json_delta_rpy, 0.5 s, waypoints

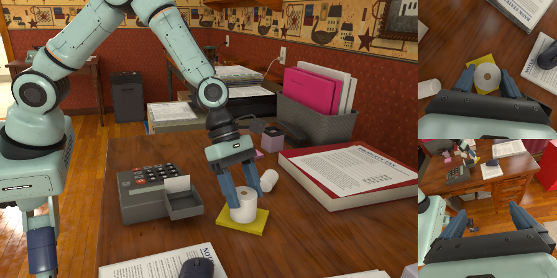R 361 -89 245, 1 82 -57, 100 -2 -1, 94. L 279 592 58, 48 19 -86, 37 -93 0, 55. Camera 760 379 411, -89 25 -39, 27 96 0

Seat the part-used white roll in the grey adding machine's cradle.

{"right": {"position": {"x": 0.0, "y": 0.1, "z": 0.0}}, "left": {"position": {"x": -2.6, "y": -1.7, "z": 7.9}, "grip": 0.85}}
